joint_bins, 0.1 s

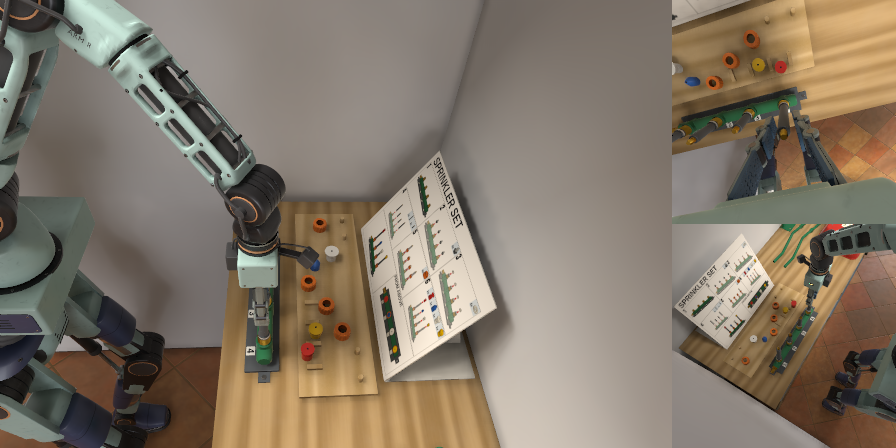R joints -18 27 -33 114 20 45 -28, 459 -69 169, 0 0 -100, 2 -100 0, 31. Torso joints 412. Base. Camera 507 -563 912, 10 69 -72, 100 -6 8

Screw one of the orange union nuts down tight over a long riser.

126 124 126 126 124 133 131 56 128 128 128 128
